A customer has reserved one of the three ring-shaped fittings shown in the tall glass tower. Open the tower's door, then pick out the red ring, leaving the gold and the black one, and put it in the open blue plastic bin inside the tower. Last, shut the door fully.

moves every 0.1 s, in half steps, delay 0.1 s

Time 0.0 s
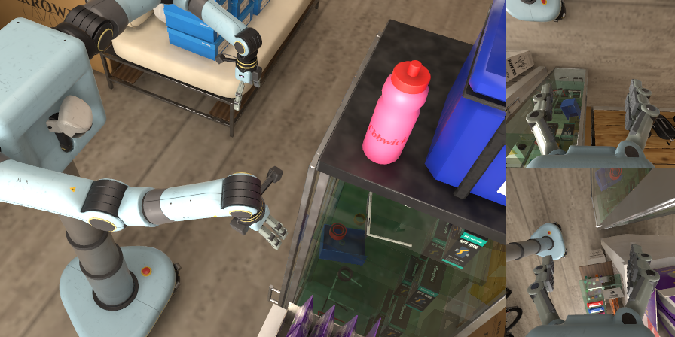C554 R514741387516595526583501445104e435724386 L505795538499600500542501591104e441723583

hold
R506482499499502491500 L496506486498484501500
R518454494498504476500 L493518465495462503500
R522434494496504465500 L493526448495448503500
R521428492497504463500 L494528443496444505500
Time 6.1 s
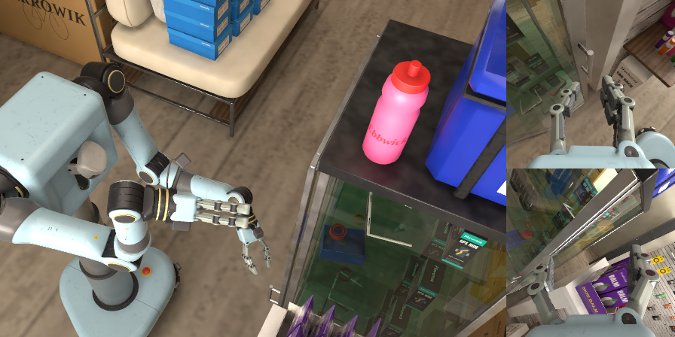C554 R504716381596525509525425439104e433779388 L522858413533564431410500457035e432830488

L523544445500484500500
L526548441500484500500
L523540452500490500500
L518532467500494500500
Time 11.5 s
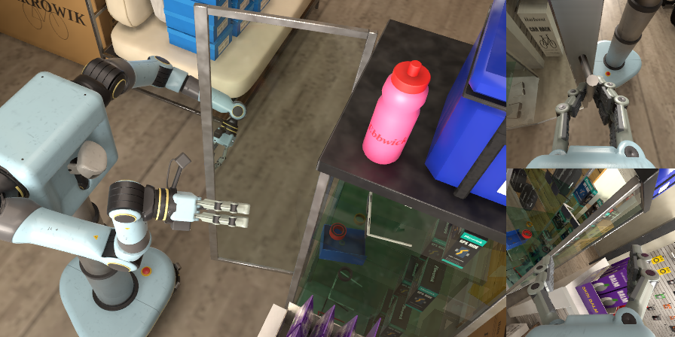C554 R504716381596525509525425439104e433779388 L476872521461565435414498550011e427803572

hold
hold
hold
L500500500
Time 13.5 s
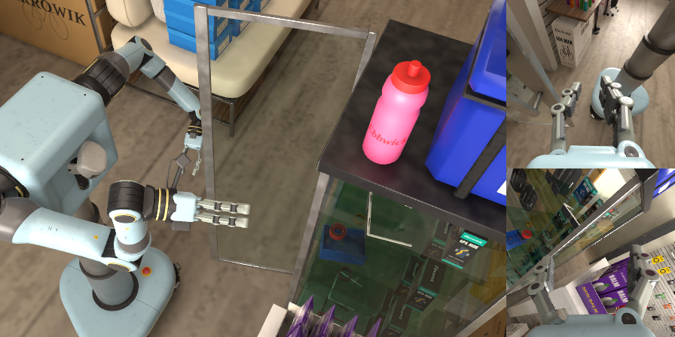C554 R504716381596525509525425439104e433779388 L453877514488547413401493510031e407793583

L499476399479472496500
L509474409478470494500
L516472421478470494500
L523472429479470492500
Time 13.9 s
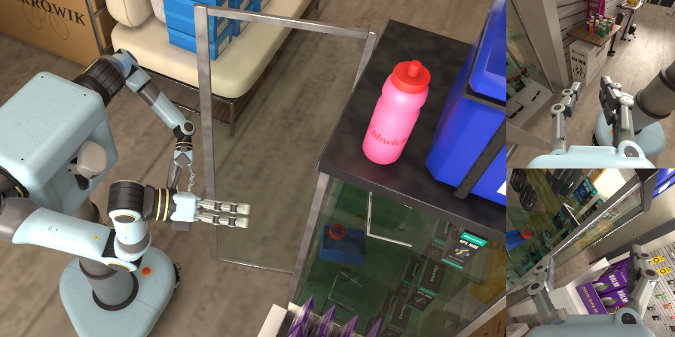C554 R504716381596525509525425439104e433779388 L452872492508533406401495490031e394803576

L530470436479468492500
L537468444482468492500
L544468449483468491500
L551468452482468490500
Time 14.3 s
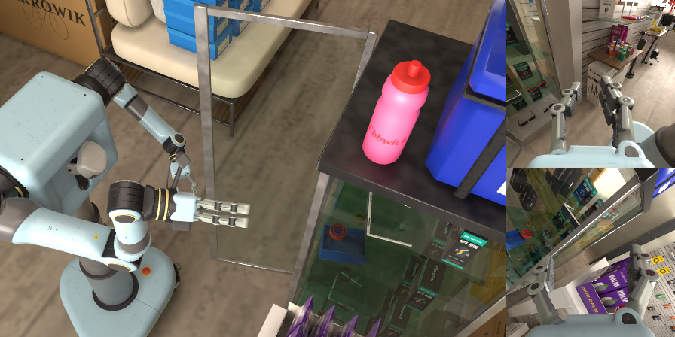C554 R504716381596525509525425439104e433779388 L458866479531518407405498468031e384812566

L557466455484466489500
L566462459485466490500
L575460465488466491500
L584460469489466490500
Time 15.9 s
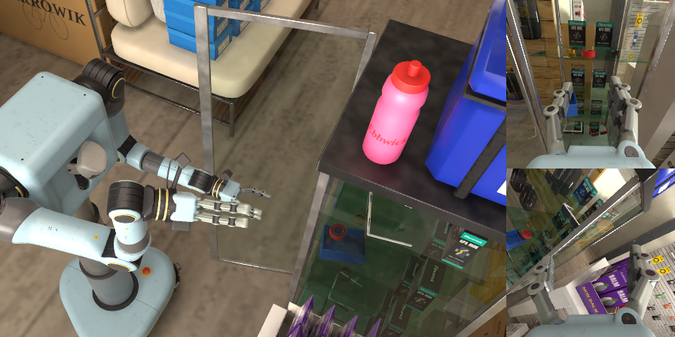C554 R504716381596525509525425439104e433779388 L524834456592497460460498408057e400837513

L580448470506482518508
L583442463508482521500
L579442461509484523506
L571442463507486524500
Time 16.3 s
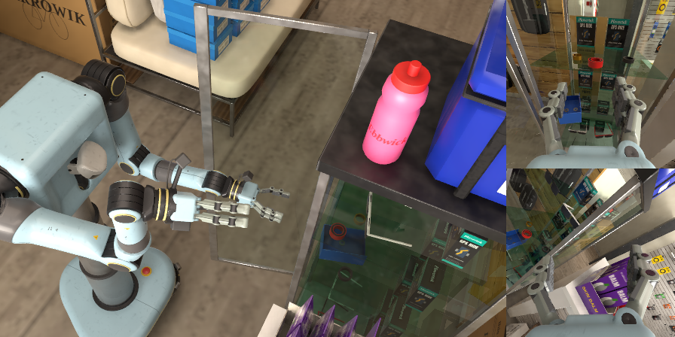C554 R504716381596525509525425439104e433779388 L540825450596509472472499404071e415836499

L558448468506488522500
L541460476506492518500
L526474485504494511500
L510488494
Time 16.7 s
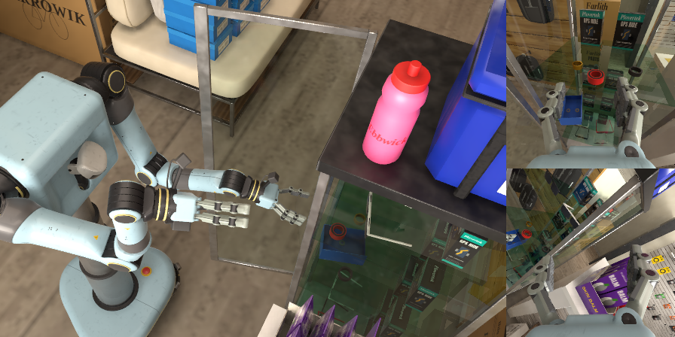C554 R504716381596525509525425439104e433779388 L553814443595525481480500402076e432829485

L502496499501500502503
L498498501500500500500
hold
hold
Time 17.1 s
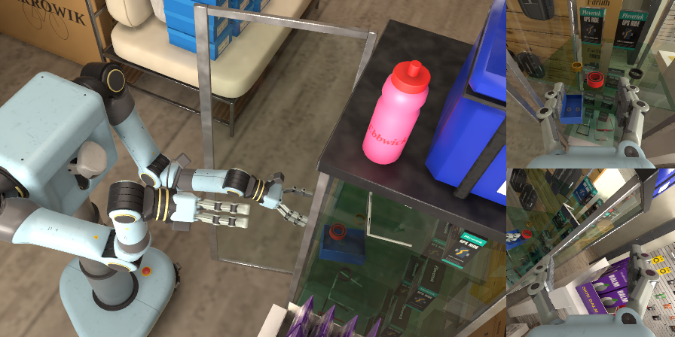C554 R504716381596525509525425439104e433779388 L555813442594528482481501402079e435828483

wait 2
R498500501
R498502501 L500498500
R498506501e502508499 Le503506498
R500508500e501510497
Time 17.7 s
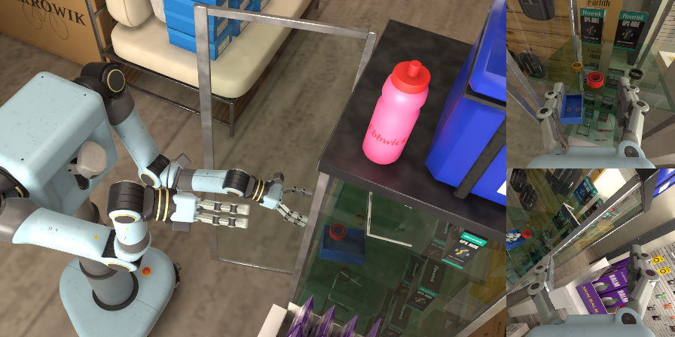C554 R504717381596525509525425439104e433780388 L555813442594528482481500402079e435828483

R500512500e501512497 Le505512497
R500512500e502514499 Le505512497
R498514501e502516499 Le505514497
R498516501e502518499 Le507514496
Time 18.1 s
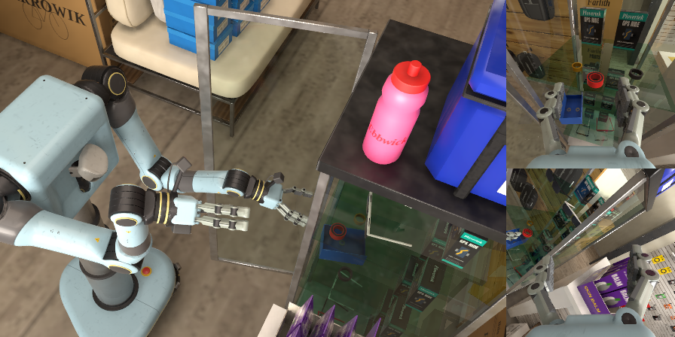C554 R504720381596525509525425439104e434782387 L555813442594528482481500402079e436830482

R498520501e502522499 Le507516496
R500524500e502524499 Le509518495
R500524500e502526499 Le510520494
R500526500e502526499 L500496500e511522491
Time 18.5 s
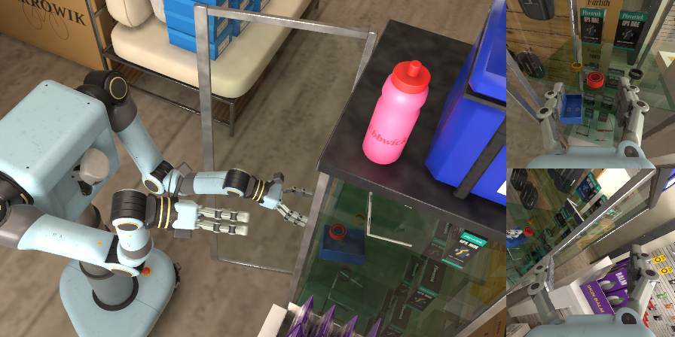C554 R504725381596525509525425439104e434787388 L555813442594528482481500402079e437834481

R498528501e502530499 Le511522491
R498530501e502532499 Le514524492
R498532501e503532498 Le514526492
R500534500e503534498 L498498501e515526489
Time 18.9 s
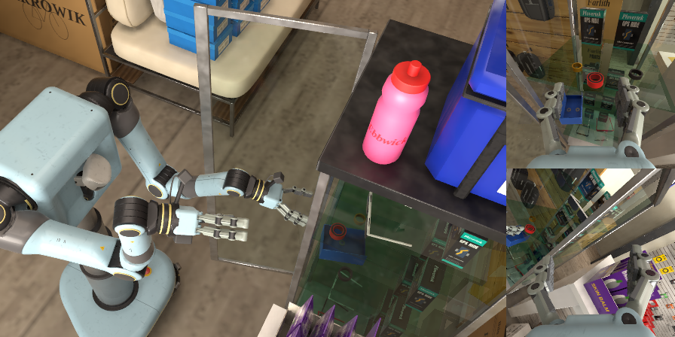C554 R504730381596525509525425439104e434793388 L555813442594528482481500402079e440839480

R500536500e503536498 Le516526488
R500538500e503538498 Le516526488
R498538501e503540498 Le519528489
R498538501e505540497 Le521528488
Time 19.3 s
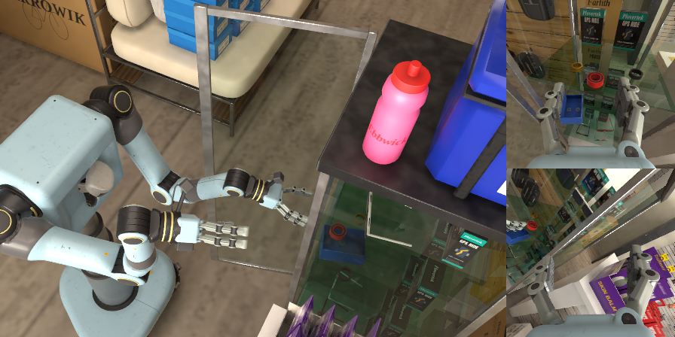C554 R504739381596525509525425439104e435802388 L555813442594528482481500402079e443845478

R498540501e505542497 Le521528485
R500542500e506544499 Le521528485
R500544500e504544500 Le524526486
R500544500e504546500 Le524526486
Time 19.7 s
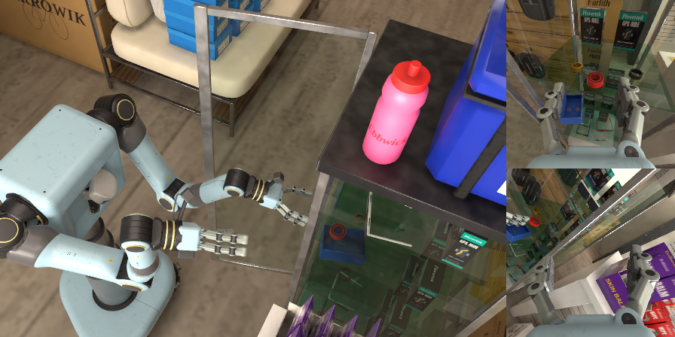C554 R504749381596525509525425439104e436811388 L555813442594528482481500402079e448851475

R498544501e504546500 Le524526486
R498546501e504546500 Le524524486
R500546500e504546500 Le524522486
R500546500e505546501 Le524522486
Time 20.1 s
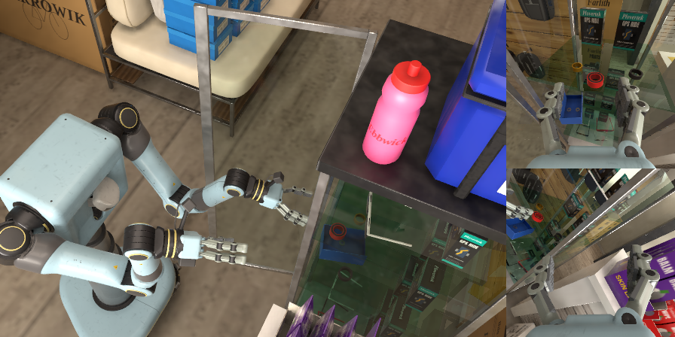C554 R504759381596525509525425439104e437821388 L555813442594528482481500402079e453857472

R500546500e505546501 L498498501e524522486
R500544500e507544500 Le526520485
R498542501e508542498 Le526520485
R498542501e509542499 L500498500e526520485
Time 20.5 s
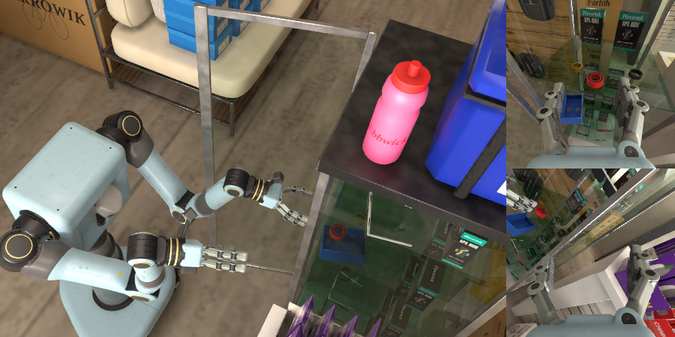C554 R505769380596525509525425439104e438831388 L555812442594528482481500402079e459861469

R498538501e508540498 Le526518485
R500540500e508540498 Le526518485
R500542500e509542499 Le527518487
R500542500e511542498 Le527516487
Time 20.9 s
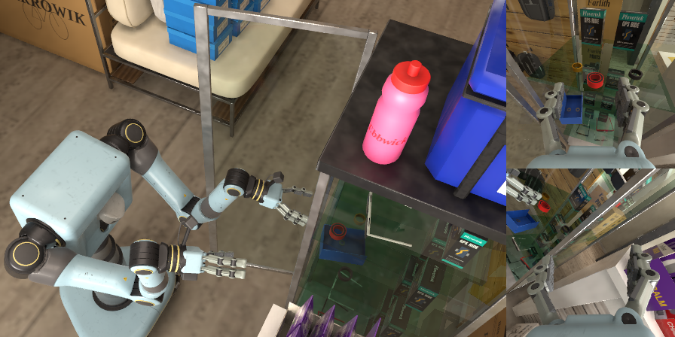C554 R505778380596525509525425439104e440841388 L555812442594528482481500402079e465865466

R498540501e511542498 L498498501e527516487
R498542501e509542499 Le527514487
R500540500e509542499 Le527514487
R500540500e511540498 Le527512487
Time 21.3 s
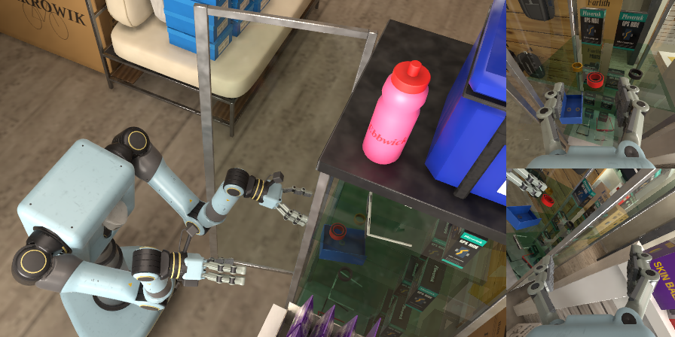C554 R505787380596525509525425439104e442850388 L555812442594528482481500402079e471869463

R498540501e512540500 Le527512487
R498540501e512540500 Le527512487
R498538501e512538497 Le527510487
R500536500e514536496 Le527510487
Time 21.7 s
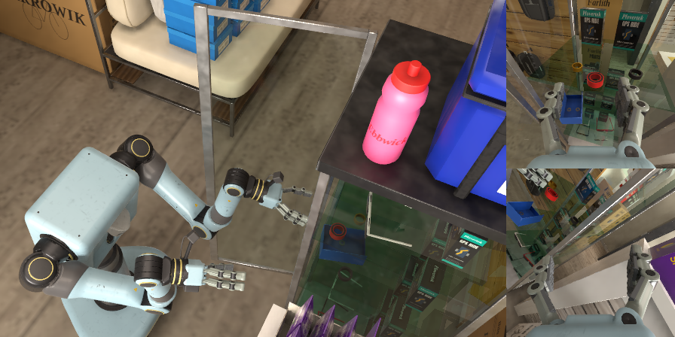C554 R505796380596525509525425439104e445859389 L555812442594528482481500402079e477871460

R500534500e514534496 Le528510488
R498532501e514532496 Le526508489
R498530501e512530497 L498500501e522508490
R498528501e509528499 Le518506492
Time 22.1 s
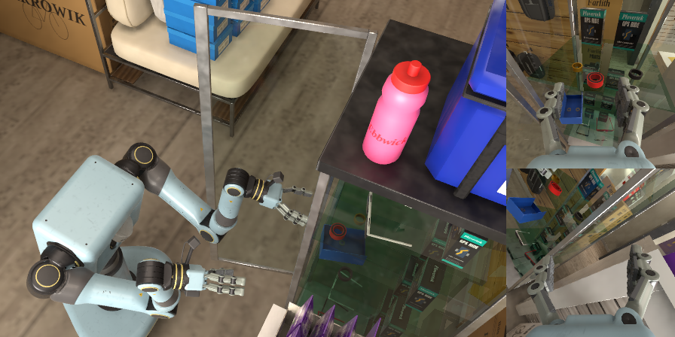C554 R505804380596525509525425439104e448867388 L555812442594528482481500402079e483873458

R498528501e507526500 Le517506493
R498526501e507526500 L500500500e515504494
R500524500e507524500 Le513504495
R502524499e506522499 Le513504495
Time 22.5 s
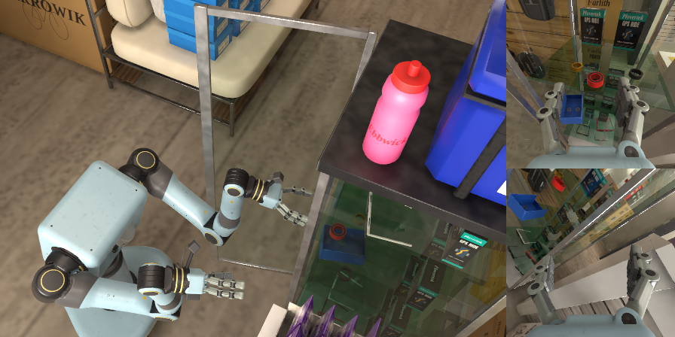C554 R504810380596525509525425439104e449873388 L555813442594528482481500402079e487874456

R503528498499500503500e503524498 Le511504496
R508528498e503522498 Le509504495
R506524499501500502500e502520499
R505522497e501518497 L500502500
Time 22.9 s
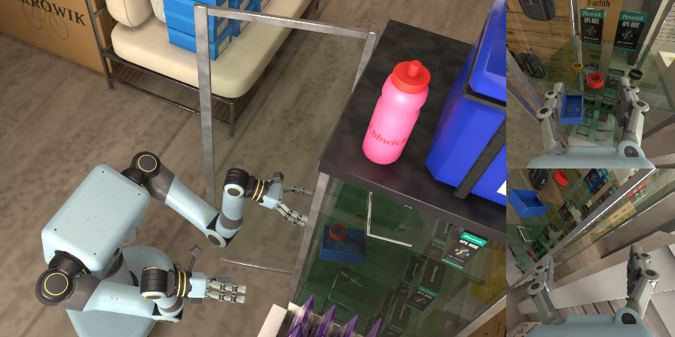C554 R506815380596526509526425439104e451878388 L555813442594528482481500402079e489875455

R503518498501500502500e501514497
R502514499
R502508499 L498500501
R500504500
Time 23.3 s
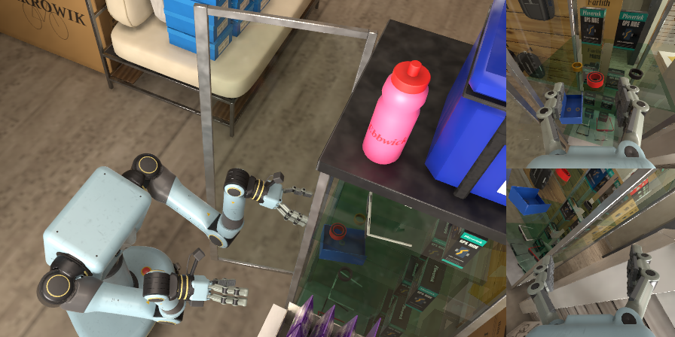C554 R507819380596527509527426438104e451881388 L555813442594528482481500402079e491875455

hold
hold
hold
L517508490495490512500
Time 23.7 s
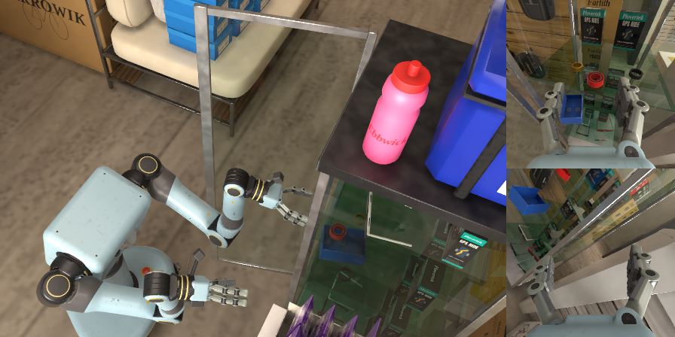C554 R507819380596527509527426438104e451882388 L555813442594528482481500402079e490875455

L536516482492480526500
L541518478489476529500
L539520480489478529500
L541520478489478529500
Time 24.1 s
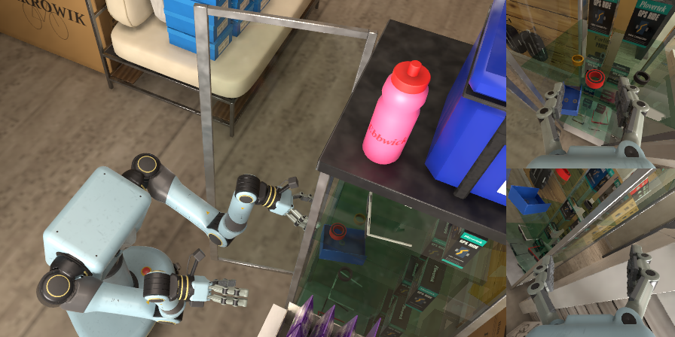C554 R507819379596527509527426438104e451882388 L561816439591541491493494400079e491869453

L542520480489478529500
L543524482490480527500
L545530485492484521500
L544534493495490512500
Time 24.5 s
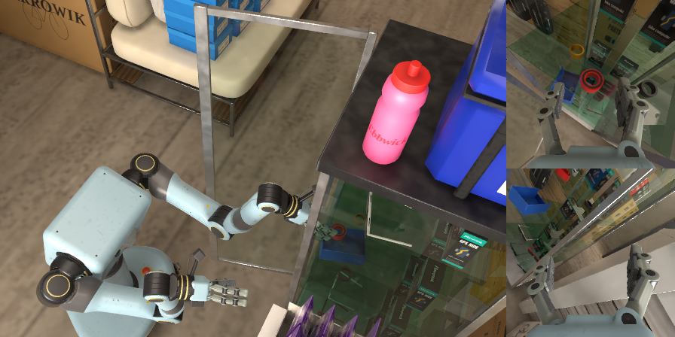C554 R507819380596527509527426438104e451882388 L570821434581559501511487402079e493856453

L538534498
L531526501
L523520503
L511512503
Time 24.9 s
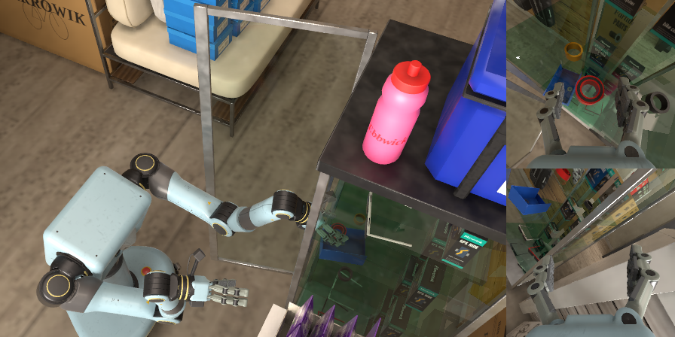C554 R507819380596527509527426438104e451882388 L580828433577564504517486402079e494854455

hold
hold
hold
hold
hold
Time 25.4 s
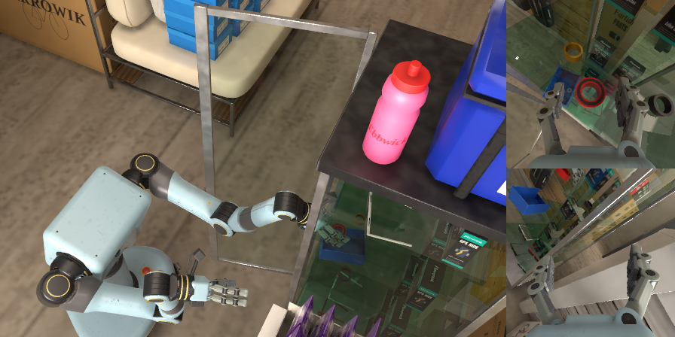C554 R507819380596527509527426438104e451882388 L581829433577563504516486402079e495855456

hold
L498498501
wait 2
L498498501500500500460
L500498500500500500460
L500498500500500500460
L498498501500500500460
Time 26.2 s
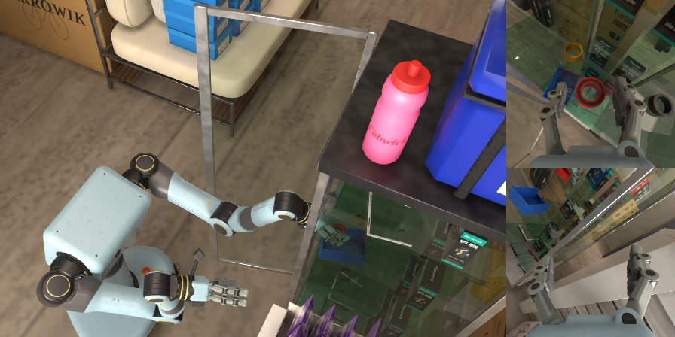C554 R507819380596527509527426438104e451882388 L581829433577564504516486402066e495855456

L498498501500500500460
L498498501500500500460
L497498499500500500490
L497498499500500500490
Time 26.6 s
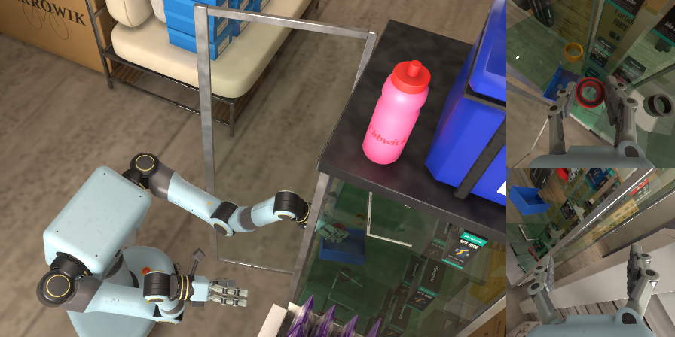C554 R507819380596527509527426438104e451882388 L581829434577564504516486402045e495855456

L500500500500500500490
hold
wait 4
L491480501
L482464506502498499500
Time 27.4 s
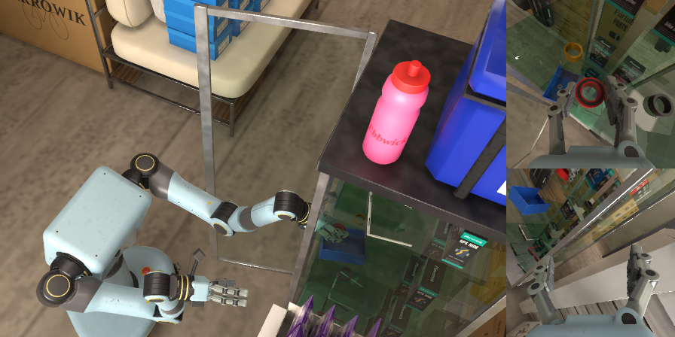C554 R507819380596527509527426438104e451882388 L581829433577564504516486402045e495855456

L459462522502492492500
L438474541503482485500
L427488554502476480500
L423498559503472482500
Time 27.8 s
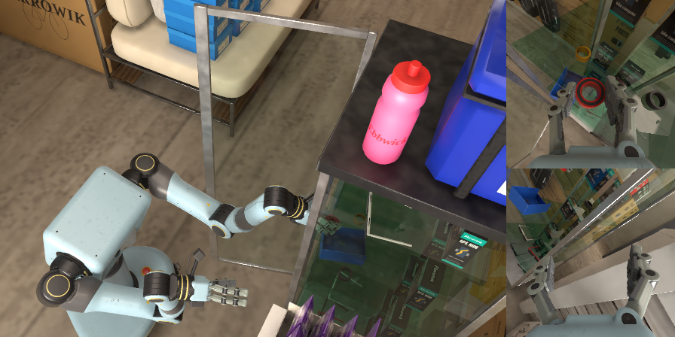C554 R507819380596527509527426438104e451882388 L573823438580559509521485403045e493858453

L438526557503470485500
L462552550501468490500
L488578542500470496500
L503590533496472498500
